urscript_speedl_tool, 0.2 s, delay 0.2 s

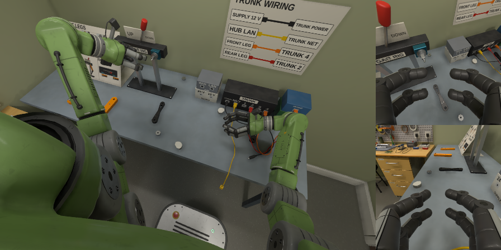R 174 612 394, -91 35 20, 21 -1 98, 22, tips 18 -19 146, 18 19 146, -18 19 147, -18 -19 147. L -186 385 544, 53 64 56, 73 0 -68, 32, tips 18 24 130, 18 -24 131, -18 -24 131, -18 23 131. Base. Camera 1490, 0 84 54, 100 0 0

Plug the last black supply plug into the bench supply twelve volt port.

speedl(in_tool([0.000, -0.053, 0.007, 0.51, -0.01, -0.19]), a=5) # right
rq_move(210) # right
set_thumb([0.000, 0.000, 0.000]) # right
set_index([0.000, 0.000, 0.000]) # right
set_middle([0.000, 0.000, 0.000]) # right
set_ring([0.000, 0.000, 0.000]) # right
speedl(in_tool([0.000, 0.000, 0.000, 0.00, 0.00, 0.00]), a=5) # left
rq_move(191) # left
set_thumb([0.000, 0.000, 0.000]) # left
set_index([0.000, 0.000, 0.000]) # left
set_middle([0.000, 0.000, 0.000]) # left
set_ring([0.000, 0.000, 0.000]) # left
set_base([0.000, 0.000, 0.00])
